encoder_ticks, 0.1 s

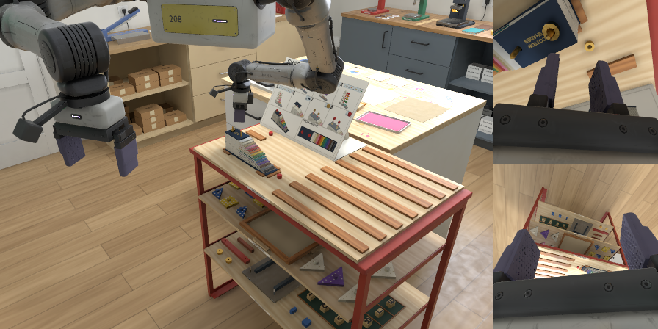R joints 86 2 -88 64 -95 89 -118, 594 57 438, 0 0 -100, 0 -100 0, 94. L joints -38 11 -97 91 -44 -85 32, -268 -42 136, 8 -4 -100, -94 -34 -6, 37. Torso joints 627. Base. Camera 1046 479 757, -81 -31 -51, -34 94 -3
3021,2072,1044,2780,971,3066,708,94,1615,2177,941,3080,1545,1083,2417,37,627,0,0,2048

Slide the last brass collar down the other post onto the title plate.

3022,2072,1044,2780,971,3066,708,94,1593,2182,960,3065,1515,1113,2524,37,627,0,0,2048
